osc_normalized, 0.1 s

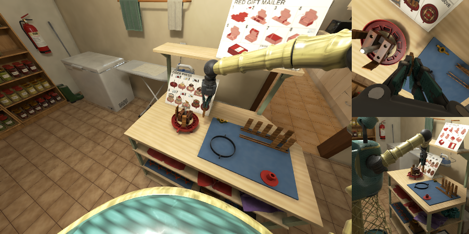R 791 62 221, 0 -2 -100, 21 -98 1, 7. Base. Camera 128 28 712, 68 25 -70, 34 -94 0

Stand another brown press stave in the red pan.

[0.006, 0.094, -0.011, -0.001, -0.005, 0.104, 0.99, 0.000, 0.000, 0.000]
